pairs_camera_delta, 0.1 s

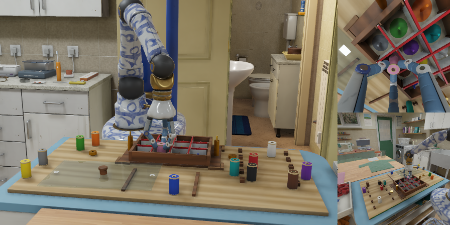R -24 101 1331, -2 97 24, 97 -5 26, 22, tips 0 -19 146, 16 9 145, -17 9 146. Base. Camera 501, 1 -97 -25

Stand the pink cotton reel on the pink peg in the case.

position x=+0 y=+1 z=+0 grip=-14 thumb thumb_x=+0 thumb_y=-1 thumb_z=+0 index index_x=-1 index_y=+0 index_z=+0 middle middle_x=+1 middle_y=+0 middle_z=+0 | base forward=+0 left=+0 turn_left=+0.0
